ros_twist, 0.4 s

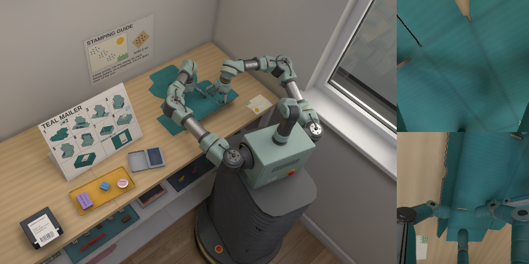R 476 40 949, 14 4 -99, 99 -3 14, 40, tips 0 -28 133, 24 14 132, -24 14 132. L 601 162 847, -2 0 -100, 97 26 -2, 142, tips 0 108 127, 90 -58 130, -93 -57 129. Base. Camera -597 835 2360, 51 -34 -79, -43 -90 11

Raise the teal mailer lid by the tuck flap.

right_twist: {linear: {x: 0.021, y: -0.054, z: 0.010}, angular: {x: 0.06, y: 0.11, z: -0.73}}
right_gripper: {position: 0.040}
right_thumb: {thumb_x: 0.000, thumb_y: 0.000, thumb_z: 0.000}
right_index: {index_x: 0.000, index_y: 0.000, index_z: 0.000}
right_middle: {middle_x: 0.000, middle_y: 0.000, middle_z: 0.000}
left_twist: {linear: {x: -0.100, y: 0.063, z: 0.002}, angular: {x: 0.01, y: -0.01, z: -0.02}}
left_gripper: {position: 0.142}
left_thumb: {thumb_x: 0.000, thumb_y: 0.003, thumb_z: 0.001}
left_index: {index_x: 0.010, index_y: -0.001, index_z: -0.002}
left_middle: {middle_x: -0.004, middle_y: 0.003, middle_z: 0.000}
cmd_vel: {linear: {x: 0.000, y: 0.000}, angular: {z: 0.000}}
